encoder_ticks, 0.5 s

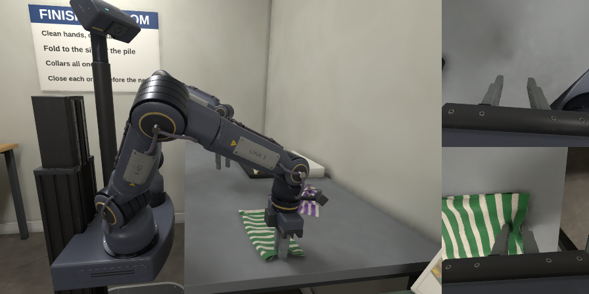R joints 35 27 32 96 -35 64 11, 463 -317 13, 0 5 -100, 0 -100 -5, 19. L joints -25 14 -2 107 -19 68 -28, 383 128 101, 0 -1 -100, -87 -50 0, 40. Torso joints 369. Base. Camera 228 -818 401, 15 96 -22, 99 -15 1
2449,2357,2417,3138,1645,2771,2176,19,1766,2207,2026,3265,1830,2821,1725,40,369,0,0,2048

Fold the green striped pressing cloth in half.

2448,2359,2419,3142,1652,2766,2178,10,1766,2207,2026,3265,1830,2822,1725,40,369,0,0,2048
